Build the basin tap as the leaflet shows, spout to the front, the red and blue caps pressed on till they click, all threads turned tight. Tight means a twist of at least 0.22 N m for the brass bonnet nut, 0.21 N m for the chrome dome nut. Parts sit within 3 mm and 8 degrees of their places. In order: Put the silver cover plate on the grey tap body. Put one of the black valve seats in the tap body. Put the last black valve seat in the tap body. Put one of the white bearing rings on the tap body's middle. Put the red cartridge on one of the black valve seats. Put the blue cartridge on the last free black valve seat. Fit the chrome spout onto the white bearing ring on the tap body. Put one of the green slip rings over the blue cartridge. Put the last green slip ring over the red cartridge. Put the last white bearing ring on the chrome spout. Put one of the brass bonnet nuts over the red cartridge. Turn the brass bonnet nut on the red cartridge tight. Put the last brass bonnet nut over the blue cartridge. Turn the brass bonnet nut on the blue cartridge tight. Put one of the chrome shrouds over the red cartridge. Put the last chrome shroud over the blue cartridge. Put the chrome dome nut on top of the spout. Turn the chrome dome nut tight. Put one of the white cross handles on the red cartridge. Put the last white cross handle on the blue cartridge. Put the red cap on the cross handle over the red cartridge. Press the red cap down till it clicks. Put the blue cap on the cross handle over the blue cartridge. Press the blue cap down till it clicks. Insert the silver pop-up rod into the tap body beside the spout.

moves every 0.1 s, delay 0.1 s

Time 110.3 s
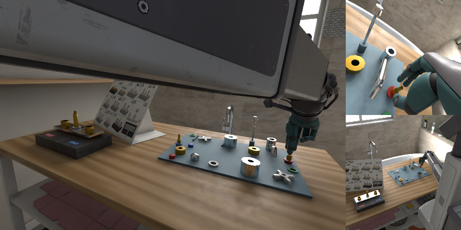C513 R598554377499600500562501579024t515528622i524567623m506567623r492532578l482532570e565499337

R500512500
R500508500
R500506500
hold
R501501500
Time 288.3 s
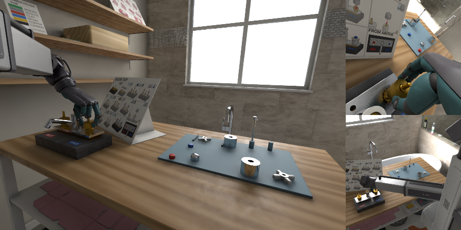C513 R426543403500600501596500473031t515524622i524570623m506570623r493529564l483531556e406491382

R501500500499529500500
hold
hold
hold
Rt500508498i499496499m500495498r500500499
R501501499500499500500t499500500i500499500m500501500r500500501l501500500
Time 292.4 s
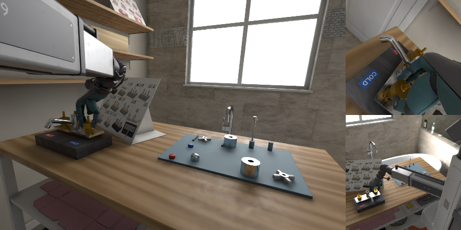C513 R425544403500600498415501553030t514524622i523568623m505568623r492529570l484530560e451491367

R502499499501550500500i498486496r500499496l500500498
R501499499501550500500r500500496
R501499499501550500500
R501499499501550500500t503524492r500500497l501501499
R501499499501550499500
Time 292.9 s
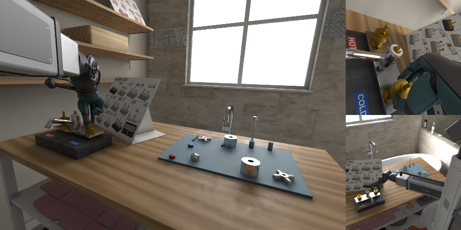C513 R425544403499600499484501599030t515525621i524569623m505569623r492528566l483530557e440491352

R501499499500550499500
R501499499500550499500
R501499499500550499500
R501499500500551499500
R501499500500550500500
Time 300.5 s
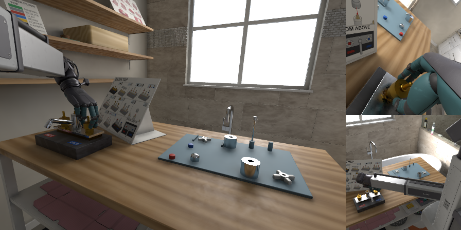C513 R426544403500600499588499453034t512522622i524571623m505571623r492529564l482531556e407492389

R501500501500458500500t501499500i500503500m500502500l501500500
R501500499500448500500t501495500i500506500m500506500r500500503l500500503
R501499499501445500500t501496500m501506500r499501505l500500505
R501499500501445500500t501498500m501503500r499501509l500501509
R501499500501445500500t501500500i500500499r499501507l500500505
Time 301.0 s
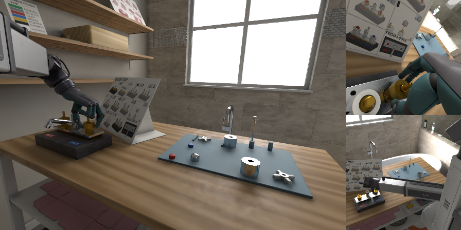C513 R426544403500600499595500531044t514518622i524577623m505577623r492530569l483531560e408491370

R501499500501445500500i500499500r500500505l500500506
R501499499501445500500r500501503l500500505
R501499499501445501500r500501503
R501499500501446501500
R502499500501447501500l500501502
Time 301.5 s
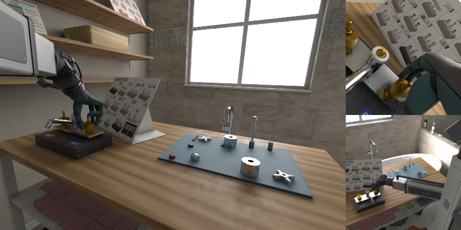C513 R425544403500600499512501599043t515518622i524576623m506577623r492531578l482531569e431491351

R502499500501448501500
R502499501500447501500
R502500501500446501500l500501501
R502500501500445501500
R501499501500445501500t500501500i500495500
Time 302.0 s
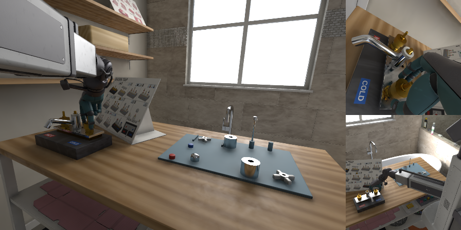C513 R426544403501600499430502572043t515518622i524576623m506577623r492532578l482532570e447491359

R501499501499445501500t500505500i500492500m500496500
R502499501499445501500i500491500
R502499501499445501500t500505500i500491500m501495500
R501499500498445501500t500504500i499497499m501496500
R501500500498445500500t500499500i499498499m500495500
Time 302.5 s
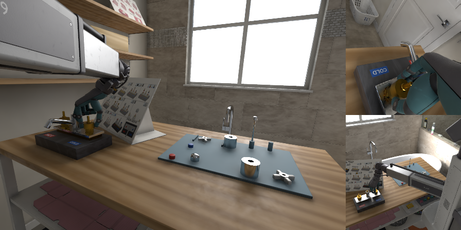C513 R426544403501600500405501468033t515522622i525569624m507571623r492532578l482532570e451491390

R502500501499446500500i499499499m500495500
R502499501499464500500t501510498i499490499m500496499r500499499
R502499500499488500500t502521494i498484497m500493497r500499496l501499497
R502499500499515500500t503529490i498478495m499487494
R502499500499537500500r500499496l502499496
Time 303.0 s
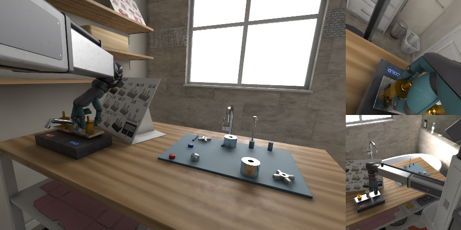C513 R426544403500600500431500427031t514523622i524569624m506569623r492531576l482532568e443492401

R502499500500548500500t505527490r500499496l502500496
R502499500500551500500t506527490r500499496l502500496
R502499500500550501500t507527490r500499496l501499496
R502499500501550501500r500499496l500499496
R501499500501550500500
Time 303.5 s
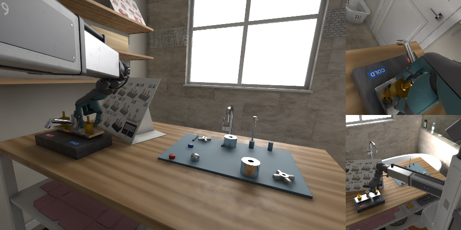C513 R426544403500600498400500507029t514525622i526567624m505569622r492529571l484531562e453492383

R501499500501550500500i495480495r500499496l500500497
R501499500501551500500m500488496r500499496
R502498500501551500500
R502498500501550500500r500500497l501501499
R501499500501550500500
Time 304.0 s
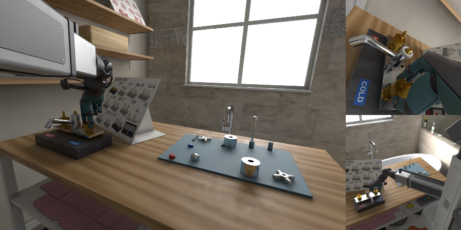C513 R426544403500600498455502589029t515525622i526568624m505569622r492528566l483530557e444491356

R501499500502550500500
R501498500501550500500i495479495r500501498
R501499500501550500500
R501499500501550499500
R501499500500551499500
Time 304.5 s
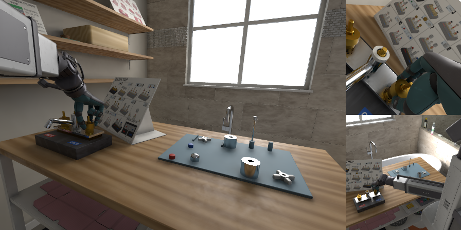C513 R426545403499600499537501593029t515524622i525568624m505568622r493529565l484531557e428491351

R501499500500551499500
R501499500500551499500
R502499500500551499500
R501499500500550500500
R501499500500551500500m501490497r499500498
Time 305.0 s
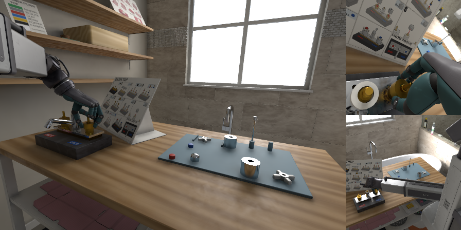C513 R426544403500600501599500516029t516523622i524567623m505568622r493529565l484531557e408492371

R501499500499551500500
R501499500499549500500
R501499500499533499500
R501499500499513499500
R501499500499503500500
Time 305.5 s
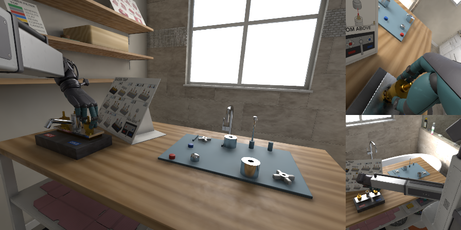C513 R426544403501600500587499451029t515523622i524567623m506568623r492529564l483531556e407492388

hold
Rt503524492i497484496m500492497
Rt501510498i499493499m500496499r500500499l500500501
R501499500500499500500t500499500i500499500m500501500r501500500l501500500
R501499500500498500500i499500500r499500500l501500500
R501499500500497500500i499501500r499500500l501500500
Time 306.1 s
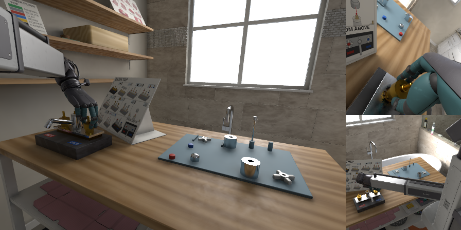C513 R426544403501600499587499451033t515521622i525568624m506569623r492529565l484531556e407492389

R501499500500481501500t500500499m500501500l499500500
R501500501500460501500t500498500i500502500m500502500r500500499l500500501
R500500500500448500500t500495500i500507500m500506500r500500502l500500502
R500499500501445499500t500494500i500510499m500507500r500501507l500499506
R501499500501446500500t500498500i500506499m501504500r500501506l500500510
